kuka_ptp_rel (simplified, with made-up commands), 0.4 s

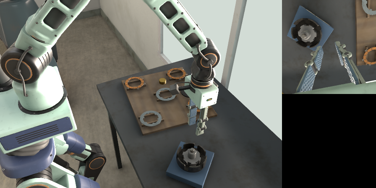R joints 31 39 8 104 -9 37 -16, 475 -202 131, 0 0 -100, 2 100 0, 39. Torso joints 348. Base. Camera 94 -702 800, 27 71 -65, 92 -39 -5

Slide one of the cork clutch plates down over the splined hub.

PTP_REL {A1 -9.44, A2 5.54, A3 0.34, A4 -6.52, A5 -1.49, A6 1.37, A7 4.84}
GRIP(80.7)
